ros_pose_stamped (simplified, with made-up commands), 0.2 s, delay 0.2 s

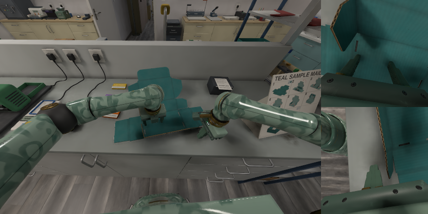R 364 -209 26, -1 20 -98, 99 14 2, 0. L 465 4 16, 14 2 -99, 14 -99 0, 74. Base. Head -5 49. Camera 153 -7 484, 66 -5 -75, -8 -100 0
right_pose: {position: {x: 0.3641, y: -0.2088, z: 0.0262}, orientation: {x: -0.651, y: -0.752, z: -0.074, w: 0.069}}
right_gripper: {position: 0.0000}
left_pose: {position: {x: 0.4652, y: 0.0039, z: 0.0159}, orientation: {x: -0.995, y: -0.070, z: -0.069, w: 0.004}}
left_gripper: {position: 0.0743}
base: {forward: 0.0000, left: 0.0000, turn_left: 0.000}
head: {pan: -0.083, tilt: 0.849}

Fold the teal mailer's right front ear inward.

right_pose: {position: {x: 0.4309, y: -0.1886, z: 0.0486}, orientation: {x: -0.651, y: -0.752, z: -0.049, w: 0.094}}
right_gripper: {position: 0.0004}
left_pose: {position: {x: 0.4645, y: 0.0039, z: 0.0035}, orientation: {x: -0.995, y: -0.069, z: -0.067, w: 0.004}}
head: {pan: -0.081, tilt: 0.849}
